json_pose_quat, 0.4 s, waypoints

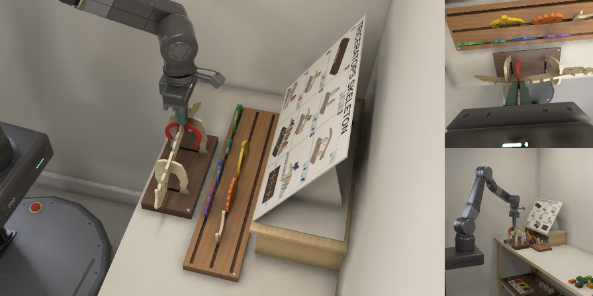R 522 184 175, -1 0 -100, 7 -100 0, 5. Camera 880 -601 1072, -20 62 -76, 95 32 0
{"arm": {"position": [0.522, 0.184, 0.175], "rotation": [0.002, 0.999, 0.036, -0.006], "gripper": 0.005}}

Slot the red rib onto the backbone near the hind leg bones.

{"arm": {"position": [0.523, 0.184, 0.179], "rotation": [-0.001, 0.999, 0.036, 0.001], "gripper": 0.016}}
